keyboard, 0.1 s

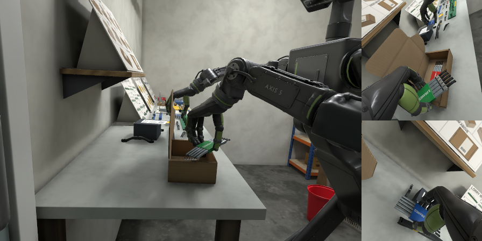R -18 165 1008, -21 98 -1, -97 -21 -6, 39, tips 14 13 124, 21 66 126, 4 66 126, -12 66 122, -27 62 109. L 77 178 618, -2 100 2, 69 3 -72, 38, tips 15 -7 124, 22 -61 126, 4 -60 125, -13 -58 122, -28 -55 109. Base. Camera 1144, 1 19 98, 100 -5 0

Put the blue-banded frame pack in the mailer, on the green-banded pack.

R> x15 L> a4 r1 w5 x15 B -4 5 -0.1
